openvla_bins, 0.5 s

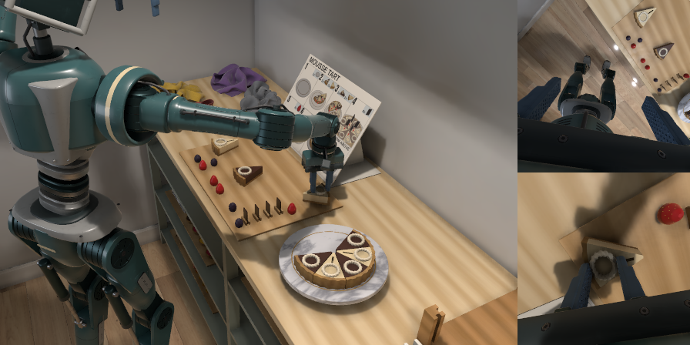R 181 43 1473, 0 83 56, -98 11 -16, 35. L -332 -448 1369, 0 82 57, 90 24 -36, 110. Base. Camera 928, 0 -82 -57

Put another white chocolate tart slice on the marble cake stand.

133 123 76 128 83 98 77 128 128 128 128 128 128 255 128 128 128
